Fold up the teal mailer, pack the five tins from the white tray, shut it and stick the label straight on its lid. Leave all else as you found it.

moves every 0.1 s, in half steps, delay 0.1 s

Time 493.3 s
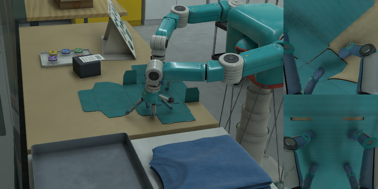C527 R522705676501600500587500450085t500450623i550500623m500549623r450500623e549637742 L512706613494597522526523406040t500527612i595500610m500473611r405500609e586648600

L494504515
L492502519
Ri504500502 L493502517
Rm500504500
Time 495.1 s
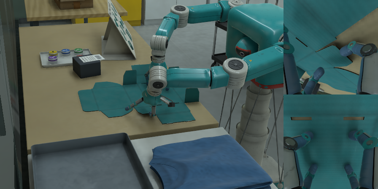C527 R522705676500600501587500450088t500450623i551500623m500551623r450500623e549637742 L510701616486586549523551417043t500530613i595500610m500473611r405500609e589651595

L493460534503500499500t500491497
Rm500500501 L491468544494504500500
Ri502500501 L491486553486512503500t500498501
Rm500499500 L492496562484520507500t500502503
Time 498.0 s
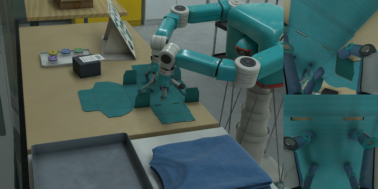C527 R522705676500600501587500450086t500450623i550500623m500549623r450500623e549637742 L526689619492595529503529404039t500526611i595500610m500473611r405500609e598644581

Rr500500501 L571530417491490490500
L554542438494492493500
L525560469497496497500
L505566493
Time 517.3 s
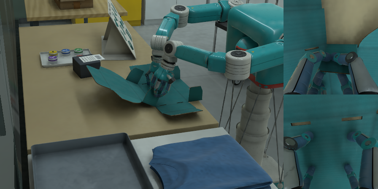C527 R523704677501600502587500450086t500450623i547500624m500550623r442500623e549637742 L519694632473596491453479414004t500508621i508500620m500491622r493500621e590640591

Rr504500501 L477502497512502466500
Ri493500501r505500501 L479500498510502465500i481500488
Rr507500501 L479500498510500465500
R502518501i494500501r508500501 L481500499510500470500t500487491m500519487
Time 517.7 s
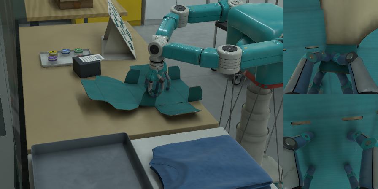C527 R523704677501600501586500450086t500450623i548500624m500550623r443500623e549637742 L515694630497600498450497413004t500508621i508500620m500492622r493500621e584639603

Rr509500500 L487500501507502477500r519500487
Rr510500500 L495500502506502485500
Rr510500500 L500498504503500493500t500487492i482500488m500518488r518500487e492494579
Ri494500501r509500500 Le497498540
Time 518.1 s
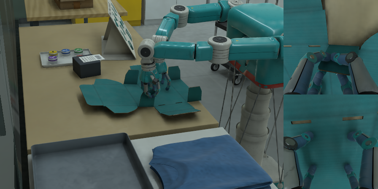C527 R523705677501600501587500450086t500450623i548500623m500550623r448500623e549637742 L513694630512599503451509413003t500508621i508500621m500491622r493500621e579638625

hold
Ri495500500r507500500
hold
Rr505500501
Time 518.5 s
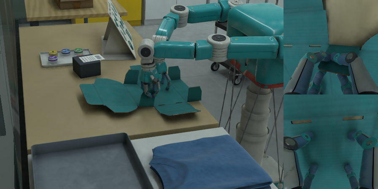C527 R523705676501600501587500450086t500450623i549500623m500550623r451500623e549637742 L513694630512599503451509413003t500508621i508500621m500491622r493500621e579638629

Ri495500501 L495498502500502504500t500488492e504504463
R504514502 L495498502500502511500e509506415
L499496502498500514500m501517489
R504512502i496500502r504500501 L501496503498500514500m501517489
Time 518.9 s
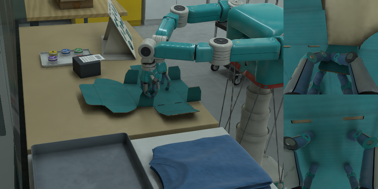C527 R523705676500600500586500450086t500450623i549500623m500549623r452500623e548637743 L513694630508600502450505414003t500508621i508500621m500491622r493500621e579638621

L494496504498500514500
Rr503500500 L488496502498500514500
Rr502500500 L491498501498500510500
Ri497500501r501500500
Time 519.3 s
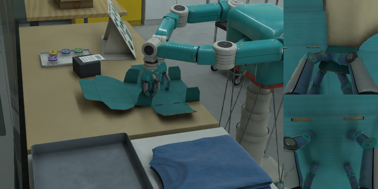C527 R522704677500600501586500450087t500450623i548500623m500550623r453500623e548637743 L511694631498600500449499414003t500508621i508500621m500492621r493500621e581638611

Rr500500501
Ri498500501r499500500
Lt500490494i484500490m501513492r515500490
R506518500i499500501r498500500 Lt500496498i494500497m500505498r506500497
R504526500 L498498499501500503500t500501500i501500500m500499500r499500500
R504530500r497500501 L493496497499500508500t500502500i502500500m500498500r498500500
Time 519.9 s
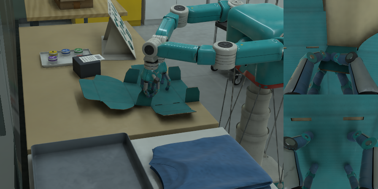C527 R522704677500600501587500450087t500450623i548500623m500550623r453500623e548637743 L511694631497600499449498414004t500508622i508500621m500491622r492500621e582638610

R506532500i500500501r497500501 L488496493497498514500t500503500i503500500m500497500r497500500
R506534502m500499500r496500501 L484496491497498518500t500504500i504500500m500496500r497500500
L485496494497500518500t500513500i514500501m500487500r487500500
Ri500500502r495500501 L491496496497500512500t500514501i515500502m500486501r484500501
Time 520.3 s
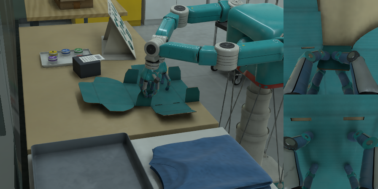C527 R522705677500600500587500450087t500450623i548500622m500550623r453500623e548637743 L509693630488599497450492414011t500512622i512500621m500488622r489500621e583638606

Ri501500502 L494498498498500504500i512500502r487500502
Rm500499501r494500501
hold
Ri502500503r493500501 Lr499500500
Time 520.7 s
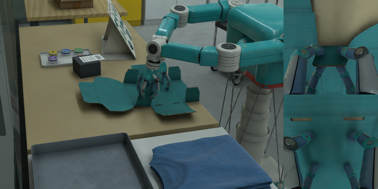C527 R522705677500600500587500450087t500450623i548500622m500550623r453500623e548637743 L508693629483598496451488414037t500526623i525500623m500475623r475500623e584638604

Rr492500501 Lt500497500i497500500m500503500r504500500
L503498499t500489500i488500500m500512500r512500500
Ri503500503r491500501 L504498500t500489500i488500500r512500500
L507500499499500502500t500489500i488500500m500512500r512500500
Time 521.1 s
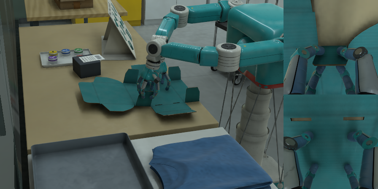C527 R522705677501600500587500450087t500450623i548500623m500550623r453500623e548637742 L508693629483598496451488414032t500522623i523500623m500477623r477500624e584638604

Rr490500500 L507500499t500496498i494500497m500506497r507500497
Ri504500502 Lt500493497i489500495m500511495r511500495
Rm500499500r489500500 Lt500491496i486500493m500513493r514500493
Ri505500502r489500500 Li489500495r511500495
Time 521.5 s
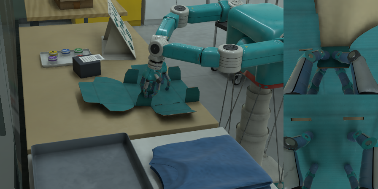C527 R522705677500600501587500450087t500450623i548500623m500550623r452500623e549637742 L510693629482598496451487414009t500512621i511500621m500489621r490500621e585638602

hold
hold
Ri506500502m500498500r489500500 L506498502499500502500r509500495
L514496503m500508496
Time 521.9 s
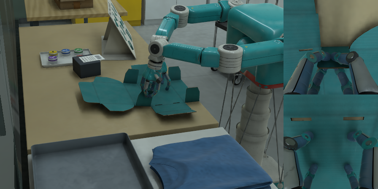C527 R522705677501600501587500450086t500450623i548500623m500550623r451500623e549637742 L510693629482598496451487414004t500509621i509500621m500492621r492500621e585638602

L518496503498498504500t500496497r508500495
Ri507500501 L524496505
L527498509500500504500
L529500508500500504500t500496498i492500495m500507496r508500496
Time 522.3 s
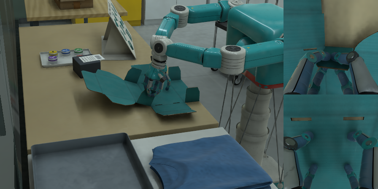C527 R522705677501600501587500450086t500450623i548500623m500550623r451500623e549637742 L514693630480598495452485414004t500509621i509500621m500492621r492500621e587638597

Ri508500502m500498501 L529504508498500504500
R504534502 L527508509498500504500r507500497
Rr489500500 L517506505
hold
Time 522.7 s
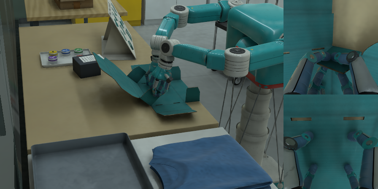C527 R523705676501600501587500451086t500450623i549500623m500550623r450500623e549637742 L519693631475597494453482414004t500509621i509500621m500492621r492500621e590638592

Ri508500501
Rr492500500
Ri509500501 L504500502i492500495m500508495r508500495
Rr493500500 L511502505499500502500
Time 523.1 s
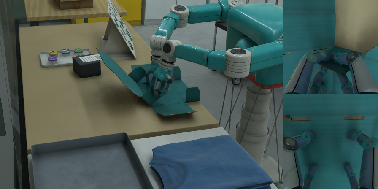C527 R522705676501600501587500451086t500450623i549500623m500550623r448500623e549637742 L520694632475597494453482414004t500509621i509500621m500492621r492500621e590638591

L519504506500498506500i491499495m500509495r509499495
Rm500498500r494500501 L523510507499498508500
Rr495500501 L525516508
Rr496500501 L523520507500500500500
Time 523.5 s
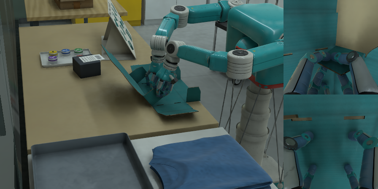C527 R523705676501600500587499451086t500450623i550500623m500550623r447500623e549637742 L523695632471595492455479413004t500509621i508500621m500492621r492500621e592639588

Ri508500502r496500501 L519524508
Rr497500501 L517524507
L513524505
L508522501
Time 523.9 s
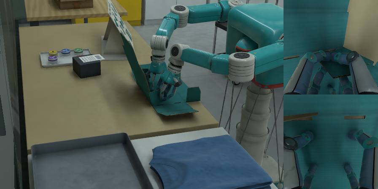C527 R523705676500600500587500451086t500450623i550500623m500549623r448500624e549637742 L527699633470595492455478413004t500509621i508500621m500492621r492500620e593641587

R504534506r498500500 L504518500i491499495
Li491499495r507499497
Rm500499500r499500500
hold
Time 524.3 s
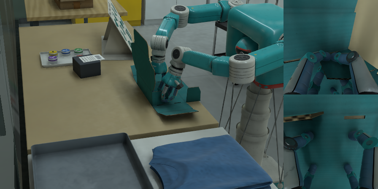C527 R523705676500600501587500451086t500450623i550500623m500549623r448500623e549637742 L528701634470595492455479413004t500509621i508500621m500492621r492500620e593642586

hold
R506488507t500508500i494500501m500491500r508500500
R510444508498500499500t500511500i489500500m500488500r512500500
R507402503497498503500t500511500i491500499m500488500
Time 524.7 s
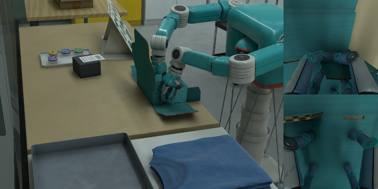C527 R523704677501600502587500451082t500452623i551500624m500547623r448500623e548637742 L528701634470595492455479413003t500509620i508500621m500492621r493500620e593642586

R512394507498496506500t500511500i490500499m500488500r512500500
R529422525494498515500t500510500i488500500m500495500r512500500
R545456544492500525500t500505500i489500500m500495500r511500500
R558476558491500533500t500504500i495500500m500496500r505500500
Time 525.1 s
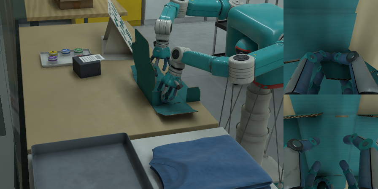C527 R526686679496600499588503452054t500466623i538500623m500534623r463500623e547625750 L528701634470595492455479413004t500509620i508500621m500492621r492500621e593642586

R568484562489500539500i498500499m500497499 Lt500497499i490499494m500509494r508499496
R573490569488498540500t500507498i492500497m500491497r508500497
R577492575487498542500t500502499i497500499m500497499r503500499 Li491499494r507499496
R569492565489500537500t500499500i499500501m500500501r500500501 Li491499495r507499497
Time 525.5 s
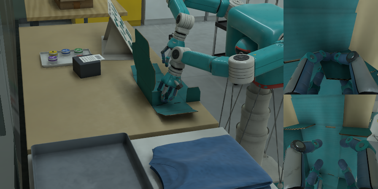C527 R538682692468594490584523452045t500471623i530500622m500529622r470500623e547616768 L528701634470595492455479413004t500509621i508500621m500492621r492500621e593642586

R539494536494500519500r497500501 Li491499495r507499497
R513498510500500506500i501500501m500502501r498500501 Li491499495r507499497
Li491499495r507499496
Li491499495r507499496
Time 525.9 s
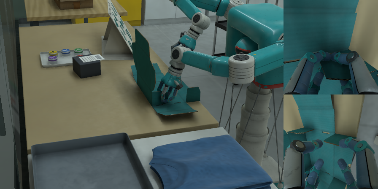C527 R547681701452587485579535450046t500470623i529500623m500529623r470500623e548614775 L528701634470595492455479413004t500509621i508500621m500492621r492500621e593642586

R500506500 Li491499495r507499497
R500532500 Li490499495r507499497
R500554500 Li490499495r507499497
R503562499 Li490499495r507499497
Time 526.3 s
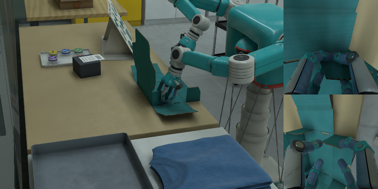C527 R547684701452587485579535450046t500470623i529500623m500529623r470500623e547616774 L528701634470595492455479413004t500509621i508500621m500492621r492500621e593642586

R503552499e493530491 Li490499494r507499496
R502526501e497514492 Li490499494r507499496
R500504500 Li490499494r507498496e501504503
Li490498494r507498496
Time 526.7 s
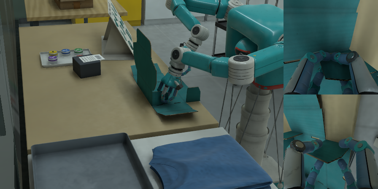C527 R547695701453587486579535450046t500470623i529500623m500530623r470500623e546623772 L528702634471595492455479413004t500509621i508500621m500492621r492500621e593642586

Li490498494r507498496
Li490498495r507498497
Li490498494r507498497
Rt500507500i492500500m500492500r509500500 Li490498494r507498497
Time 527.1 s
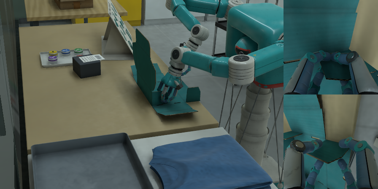C527 R547695701452587485579535450046t500470623i529500623m500530623r470500623e546624772 L528701634470595492455479413004t500509621i508500621m500492621r492500621e594643586

Rt500511500i488500500m500488500r512500500 Li490498494r507498497
Rt500511500i488500500m500488500r513500500 Li490498494r507498497
Rt500511500i487500500m500488500r513500500 Li490498494r507498497
Rt500511501i489500500m500489500r511500500 Li490498494r507498497
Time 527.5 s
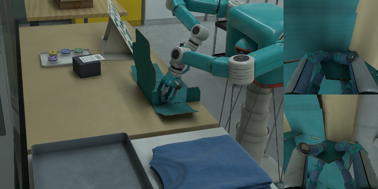C527 R547695701452587485579535450025t500481623i519500624m500519623r481500624e546624772 L528701634470595492455479413004t500509621i508500621m500492621r492500621e594643586

Rt500505498i491500496m500491496r509500496 Li490498494r507498497
Rt500502500i496500499m500496499r504500499 Li490498494r507498497
Rt500504498i494500497m500495497r506500497 Li490498494r507498496
Rt500510496i487500494m500487494r513500494 Li490498494r507498496
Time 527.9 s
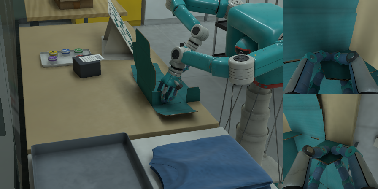C527 R547695701452587485579535450009t500488623i511500622m500511622r490500622e546624772 L528701634470595492455479413004t500509621i508500621m500492621r492500621e594643586

Rt500517490i477500485m500478486r523500485 Li490498494r507498497
Rt500518488i474500481m500475482r525500481 Li490498494r507498497
Rt500515490i477500484m500478485r522500484 Li490498494r507498497
Rt500513492i480500486m500480487r520500486 Li490498494r507498497
Rt500512493i481500487m500482488r519500487 Li490498494r507498497
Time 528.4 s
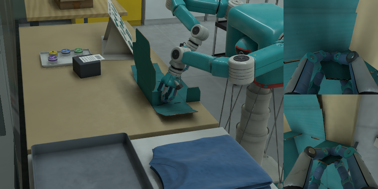C527 R547695701452587485579535450003t500492622i508500622m500508621r492500622e546624772 L528701634470595492455479413004t500509621i508500621m500492621r492500621e594643586

Rt500511493i482500488m500483489r518500488 Li490498494r507498497
Rt500511494i483500489r517500489 Li490498494r507498496
Rt500510494m500484490 Li490498494r507498496
Ri484500490r516500490 Li490498494r507498497
Rt500509494m500485491r515500490 Li490498494r507498497
R500494500t500509495i485500491m500486491r515500491 Li490498494r507498497
Rm500486492 Li490498494r507498496
Li490498494r507498496
Li490498494r507498497
Rt500508495i486501492m500487492r514501492 Li490498494r507498497
R500496500501500498500i487501492r513501492 Li490498494r507498497
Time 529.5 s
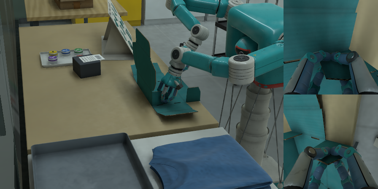C527 R547694701452587485579535450003t500492622i508500622m500508621r492500622e546623772 L528701634470595492455479413004t500509621i508500621m500492621r492500621e594643586

R494490498505500487500 L502506501i490498494r507498497
R484484496508500475500t500508496i487501492m500488493r513501492 L504510500500498500500i490498494r507498497
R481482494509500467500i487501492r513501492 L504514500i490498494r507498496
R479484494510500465500 L504512500i490498494r507498496
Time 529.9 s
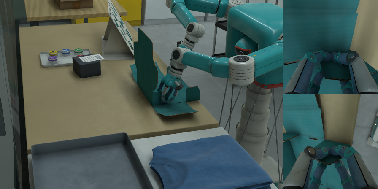C527 R545693701464593490583527452003t500492622i508500622m500508622r492500622e546622773 L528702634470595492455479413004t500509621i508500621m500492621r492500621e594643586

R478484491510500465500 L504510500499498497500i490498494r507498497
R476486490510500465500 Li490498494r507498497
R476488490509500463500t500506496i487501492r512501493 Li490498494r507498497
R474492489509502463500i487501492m500489493r511501493 Li490498494r507498496
